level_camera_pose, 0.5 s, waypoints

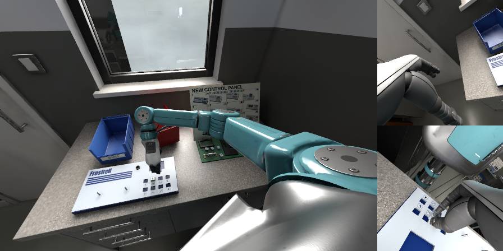R -123 477 277, 1 100 0, 15 0 -99, 2, tips 15 35 124, 16 60 125, 7 45 63. L -485 214 30, 0 100 0, 60 0 -80, 96, tips 15 12 123, 21 -106 124, 4 -106 125. Base. Head -37 41. Camera 565, 0 66 75, 100 0 0
R469619319501600500515500401002t500500500i500500500m500500500 L379553257500600500560500420096t500500500i500500500m500500500 B500500500 E500500

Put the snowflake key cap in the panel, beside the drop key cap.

R454626313500600500519500402000t502513495i502487496
